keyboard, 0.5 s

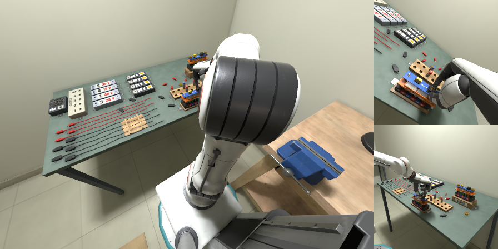R 76 472 632, -1 100 7, -50 -6 86, 8, tips 23 46 176, 22 86 178, 9 64 89, -14 61 80, -31 59 73. Base. Camera 588, 0 80 60, 100 0 0

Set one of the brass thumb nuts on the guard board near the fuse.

> a1 r1 z14 thumb -1 -11 0 index -1 10 0 middle 0 -2 12 ring 0 -4 12 little -1 -2 6
